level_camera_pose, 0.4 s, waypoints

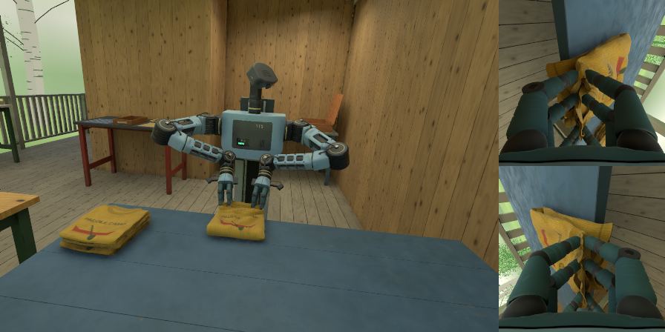R -77 488 1041, 4 68 -73, 8 73 68, 2, tips 18 -8 130, 19 10 129, -19 10 129, -19 -7 130. L 60 487 1025, -20 69 -69, -9 -72 -69, 3, tips 19 9 130, 19 -11 129, -19 -12 128, -19 5 129. Base. Camera 533, 2 29 96, 100 -6 0
R481622510504568427508573568002t500500500i500500500m500500500r500500500 L515622506480569431491428431003t500500500i500500500m500500500r500500500 B500500500

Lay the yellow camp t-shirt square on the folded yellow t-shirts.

R481622510504568427508573568029t500485501i500513502m500514501r500484501 L515621506479569430492428431029t499513501i500488502m500490502r500517501
